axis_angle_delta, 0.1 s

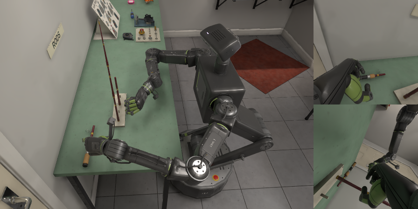R 508 75 913, 96 12 -26, -13 99 -1, 11, tips 17 28 106, 17 66 108, 7 44 74, -10 41 65, -22 39 59. L 614 264 934, 0 -70 -71, -100 0 0, 19, tips 17 -23 107, 17 -70 107, 6 -43 74, -10 -40 66, -21 -39 60. Base. Camera 408 835 1741, -6 -68 -73, -100 8 1

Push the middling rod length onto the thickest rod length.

right position: 1.8 0.1 -2.4; rotation: 0.08 0.06 1.00 5.7; gripper: 1.1; thumb: -0.1 0.0 0.0; index: 0.0 0.0 0.0; middle: 0.0 0.0 0.0; ring: 0.0 0.0 0.0; little: 0.0 0.0 0.0
left position: 0.0 0.0 0.0; thumb: 0.0 0.0 0.0; index: 0.0 0.0 0.0; middle: 0.0 0.0 0.0; ring: 0.0 0.0 0.0; little: 0.0 0.0 0.0
base: 0.0 0.0 0.0
